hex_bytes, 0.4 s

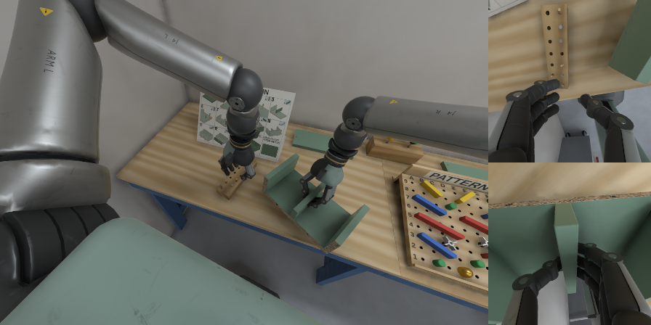R 220 533 287, -25 92 -29, 67 -6 -74, 11, tips 0 -16 144, 23 13 146, 0 13 147, -23 13 147. L -22 482 356, -8 99 7, 77 11 -63, 32, tips 0 26 145, 23 -24 147, 0 -24 147, -23 -24 146. Base. Camera 637, 0 77 64, 100 0 0

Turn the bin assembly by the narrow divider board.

8057FF801800800800FFF800800800800800800800800800800800800805800802800800800BEF8008008008008008008008008008008008007DA86F7BA
